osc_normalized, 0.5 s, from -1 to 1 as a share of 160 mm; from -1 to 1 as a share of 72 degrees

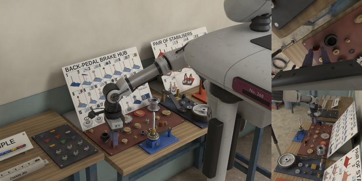R 681 157 32, 0 -1 -100, 97 -22 0, 26. Camera -442 791 948, 74 -49 -47, -55 -84 1

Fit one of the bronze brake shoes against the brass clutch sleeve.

[-0.035, -0.073, 0.231, 0.000, 0.000, 0.017, 0.64]
